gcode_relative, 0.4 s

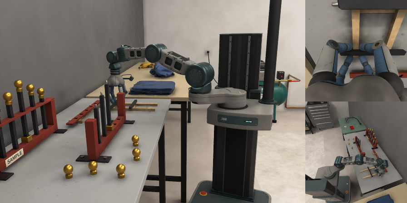R 61 -672 31, 0 0 -100, 87 -50 0, 35, tips 0 -28 157, 27 0 157, 0 26 157, -28 0 157. Base. Camera 1462 195 452, -88 -40 -26, -40 91 -3

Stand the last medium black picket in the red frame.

G91 G1 X0.0 Y0.0 Z-0.9 A0.0 B0.0 C0.0 S19.9
M100 (thumb) 0.0 5.9 0.0
M100 (index) -3.5 0.0 0.1
M100 (middle) 0.0 -6.7 0.1
M100 (ring) 6.6 0.0 0.0
